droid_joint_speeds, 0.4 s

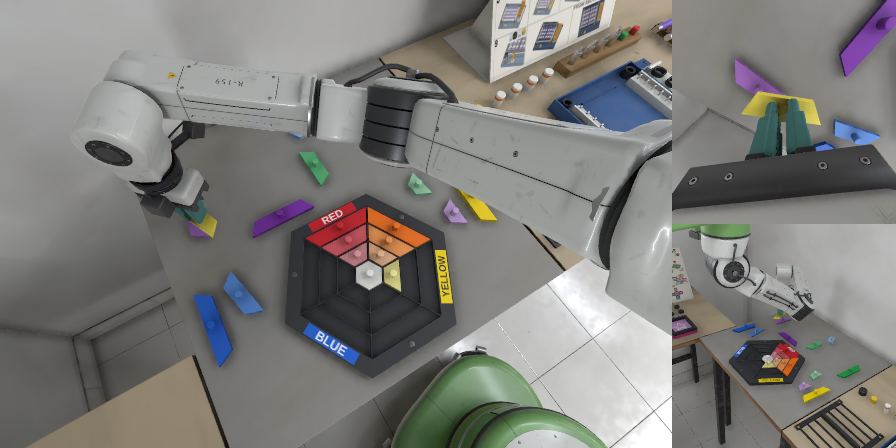R joints 25 53 -71 76 -131 95 102, 845 150 82, 1 0 -100, -86 -50 -1, 12. Torso joints 530. Base. Head -45 66. Camera 484 153 608, 29 -29 -91, -71 -71 0

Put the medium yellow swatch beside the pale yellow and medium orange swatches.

[0.90, -0.05, -0.70, 1.03, 0.12, 0.09, -1.19, 1.00, -0.001, 0.000, 0.000, 0.000, 0.00, 0.00]
